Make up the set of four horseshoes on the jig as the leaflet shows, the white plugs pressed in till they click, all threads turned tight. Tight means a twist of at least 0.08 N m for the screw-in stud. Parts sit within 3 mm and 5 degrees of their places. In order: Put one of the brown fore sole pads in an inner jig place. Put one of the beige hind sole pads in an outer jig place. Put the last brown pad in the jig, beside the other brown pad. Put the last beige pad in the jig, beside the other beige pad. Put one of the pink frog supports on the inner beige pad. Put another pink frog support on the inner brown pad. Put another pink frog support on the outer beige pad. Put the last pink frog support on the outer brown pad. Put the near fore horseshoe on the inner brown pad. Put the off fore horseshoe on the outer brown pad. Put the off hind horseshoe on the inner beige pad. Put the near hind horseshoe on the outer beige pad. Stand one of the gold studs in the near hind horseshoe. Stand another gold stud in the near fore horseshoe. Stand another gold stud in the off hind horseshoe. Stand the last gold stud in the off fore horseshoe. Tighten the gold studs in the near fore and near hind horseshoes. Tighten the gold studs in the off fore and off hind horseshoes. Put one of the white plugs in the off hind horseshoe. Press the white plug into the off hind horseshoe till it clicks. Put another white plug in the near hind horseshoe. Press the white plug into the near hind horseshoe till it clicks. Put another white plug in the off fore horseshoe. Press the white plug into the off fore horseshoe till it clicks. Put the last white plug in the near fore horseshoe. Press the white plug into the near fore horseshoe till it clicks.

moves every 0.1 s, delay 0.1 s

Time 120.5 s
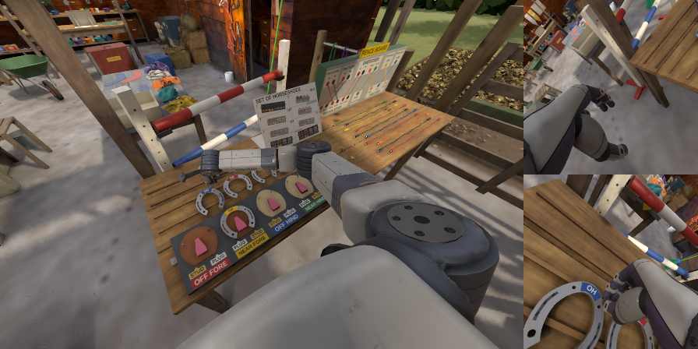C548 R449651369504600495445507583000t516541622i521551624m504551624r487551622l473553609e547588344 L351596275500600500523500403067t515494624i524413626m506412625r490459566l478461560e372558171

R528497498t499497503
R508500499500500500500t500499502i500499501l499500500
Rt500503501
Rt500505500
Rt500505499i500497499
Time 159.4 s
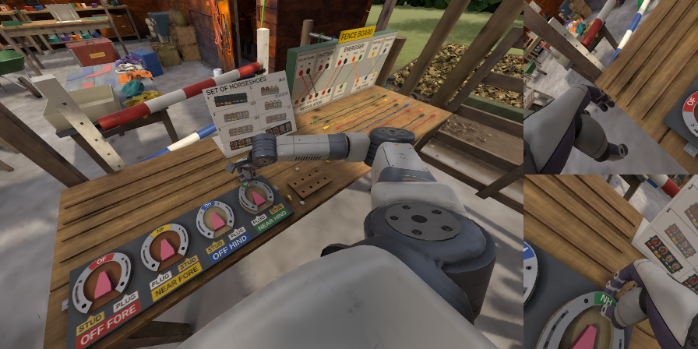C548 R486633356503599487442512580014t516527624i521557625m509556626r488549621l472552610e582576339 L351596275500600500523500403067t515494624i524413626m506412625r490459566l478461560e372558171

Ri498474486m497483491
Ri499473486m501487494
hold
Ri498474487m497483491
Rt504546476i498475487m499484492
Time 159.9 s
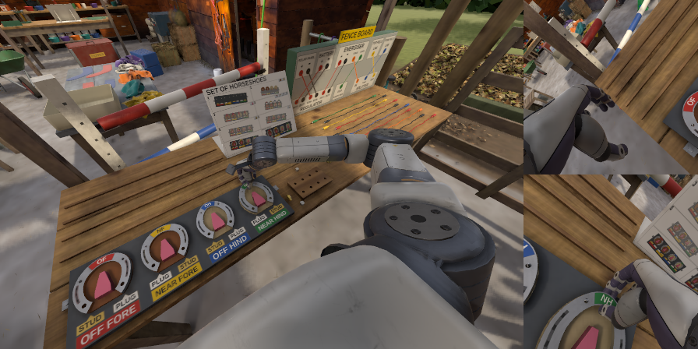C548 R486634356503599487442512580014t516528624i521557625m506556625r488549621l472552610e582576339 L351596275500600500523500403067t515494624i524413626m506412625r490459566l478461560e372558171

R500500500500500500500t501524492i499487495m499492497r500499500
Rt499500500i500501500m498499500r500501500
Rt499498500i499503500m499502500r500503500l500503500
Rt500497499i500504500m500505500r500505500l500505500
Rt500493499i500512499m500512499r500520501l500518500
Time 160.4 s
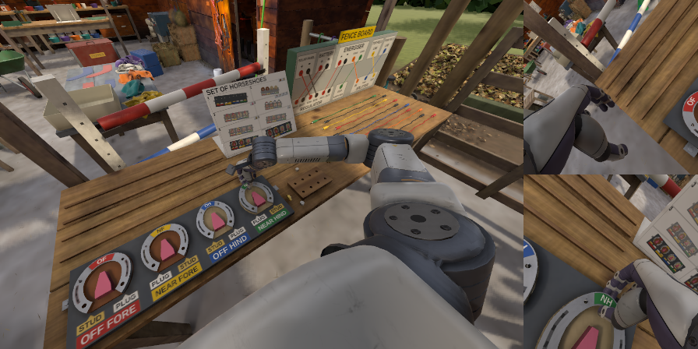C548 R486634356503599488442512580018t516525625i521559626m507557626r488550621l472553610e582576339 L351596275500600500523500403067t515494624i524413626m506412625r490459566l478461560e372558171

Rt499493500i500512500m499515500r500517501l500515500
Rt499497500i500509500m499516499r500513500l500510500
Rt499502501m498512500r500507500l501507499
R500496500t500504500m497503500
R500488501m498496501l500504500e501492502
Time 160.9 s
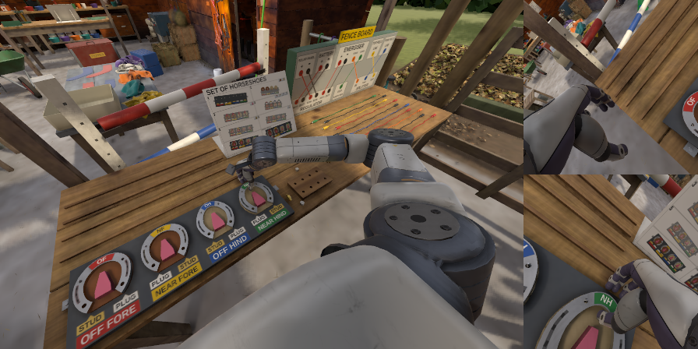C548 R486634356504599487442512580039t515519624i521571625m506575624r488569621l472570610e582576339 L351596275500600500523500403067t515494624i524413626m506412625r490459566l478461560e372558171

R503478503501504500500
R508471506502510501500
R519467512504517501500m500498500
R533467521505522501500
R544471527505525500500
